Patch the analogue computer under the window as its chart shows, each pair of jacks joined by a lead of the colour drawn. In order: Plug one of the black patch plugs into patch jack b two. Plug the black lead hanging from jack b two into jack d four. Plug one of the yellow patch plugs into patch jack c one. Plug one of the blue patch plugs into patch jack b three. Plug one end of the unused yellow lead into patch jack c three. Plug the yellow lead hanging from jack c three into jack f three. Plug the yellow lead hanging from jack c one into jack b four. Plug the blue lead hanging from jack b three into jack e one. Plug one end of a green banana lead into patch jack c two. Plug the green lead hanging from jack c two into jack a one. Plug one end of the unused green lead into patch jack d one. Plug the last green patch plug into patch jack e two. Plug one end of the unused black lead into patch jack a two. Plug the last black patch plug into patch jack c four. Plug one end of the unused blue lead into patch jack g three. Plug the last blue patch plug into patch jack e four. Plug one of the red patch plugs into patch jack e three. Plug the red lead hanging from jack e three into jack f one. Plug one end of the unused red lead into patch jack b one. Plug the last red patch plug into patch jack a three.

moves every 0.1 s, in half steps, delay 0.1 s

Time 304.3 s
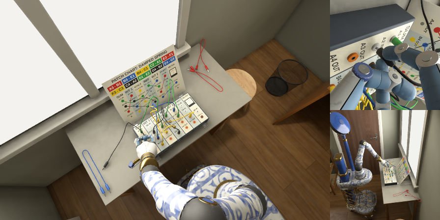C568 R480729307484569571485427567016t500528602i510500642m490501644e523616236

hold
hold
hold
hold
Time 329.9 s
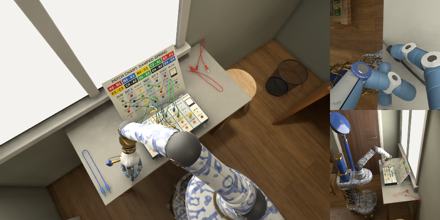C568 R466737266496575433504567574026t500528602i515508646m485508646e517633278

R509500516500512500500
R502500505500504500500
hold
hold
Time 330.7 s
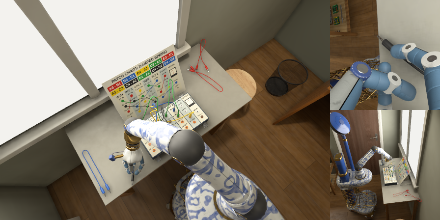C568 R467737268493574434508567574025t500528602i515508646m485508646e518632278

R495518474500494500500
R496526476500494500500
R497532484500494500500
R499534492
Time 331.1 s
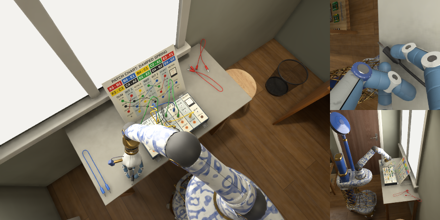C568 R466743263496574433505567574025t500528602i515508646m485508646e515635277

R501532497
R502524499i501505502m499506502
R500518496i502514505m498514505
Ri502523506m497523506
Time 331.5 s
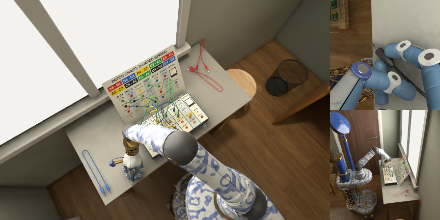C568 R466745264495574433504567574020t500528602i514500643m487500643e514637278

Ri504527506m496527506
Ri487513501m513513501
Ri474503489m526503490
hold
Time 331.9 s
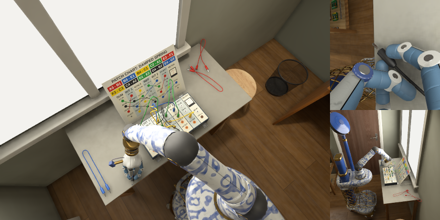C568 R466745263495574433504567574018t500528602i511502645m489502644e514637278

hold
hold
hold
hold
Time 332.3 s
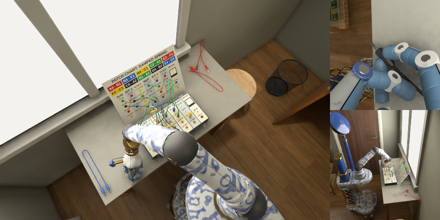C568 R466745264495574433504567574016t500528602i510499643m490499643e514637278

hold
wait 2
R500494496
R500470496
R501434497506500499500
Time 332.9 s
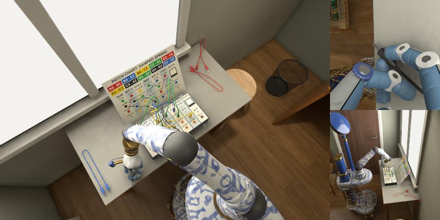C568 R466743263496574433504567574018t500528602i510506646m490505646e515635277

R505406502514500498500i476498487m523499488
R519394513530500493500i476495486
R536392527544500491500
R555402543555502491500i476493485
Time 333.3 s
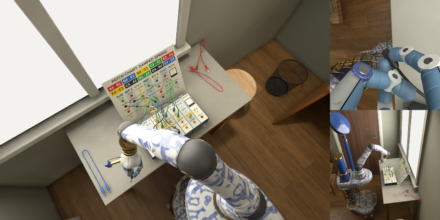C568 R469724265498585447506553585019t500528602i510509646m491506646e523622269

R566416554559502491500
R571424560563502489500
R574428561563504489500
R574430561563504489500
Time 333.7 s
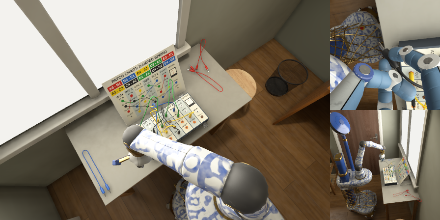C568 R483706278502599489511511599019t500528602i510508646m491505646e542606253

R574430563565502488500
R575432565566502490500
R575444565567504492500
R571490560566504490500
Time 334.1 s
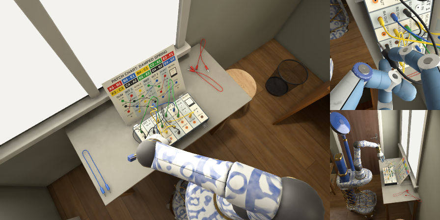C568 R500691294508593535513464593019t500528602i510508646m491506646e562600245

R558542551564502491500
R531586530552500494500
R509612509538500496500
R500616504523500498500
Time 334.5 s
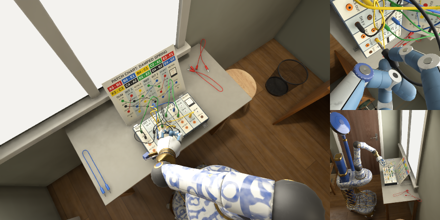C568 R510705304513569571512428568018t500528602i510508646m491505646e554601244

R501602506
R506574513
R506548517
R503524512
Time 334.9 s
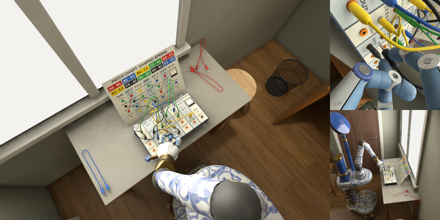C568 R510721306513566574512425565019t500528602i510508646m491505646e538607244

hold
hold
hold
R502506495
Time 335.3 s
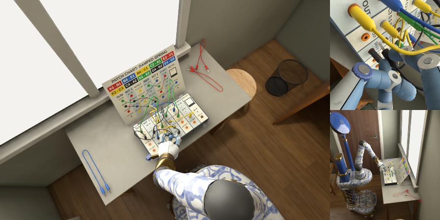C568 R510723307513566574512425565018t500528602i510508646m491505646e535609245

R502510490
R501512487
R501512487e485508487
R500508491
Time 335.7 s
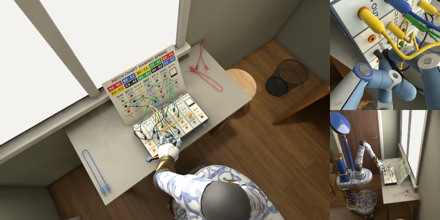C568 R511725304513566574512425565019t500528602i510509646m491506646e533610243

hold
hold
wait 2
R499502498
R498504496
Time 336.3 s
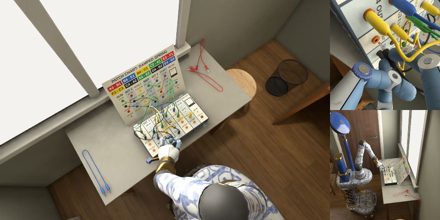C568 R511726304513567574512425565019t500528602i510509646m491506646e533610243

R498504496
R499506498
R500508500
R500508500
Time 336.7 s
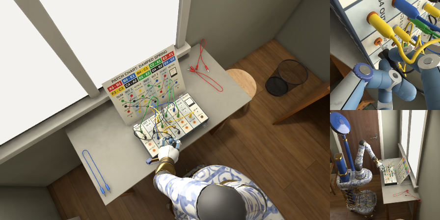C568 R511727303513567574512425565019t500528602i510509646m491506646e531611243

R499504503
R497502503
R497502503
R497504503
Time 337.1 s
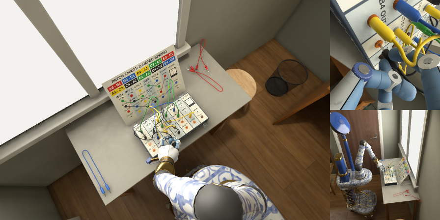C568 R510728304513567574512425565019t500528602i510509646m490506646e530611243

R496506502
R498510501
R498512501
R498514501
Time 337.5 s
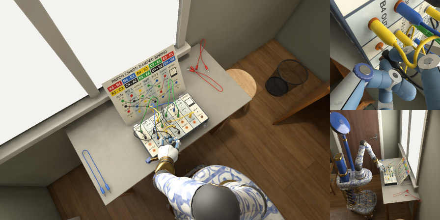C568 R510729304513566574512425565020t500528602i510510646m490507646e529612243

R498498501
hold
hold
hold
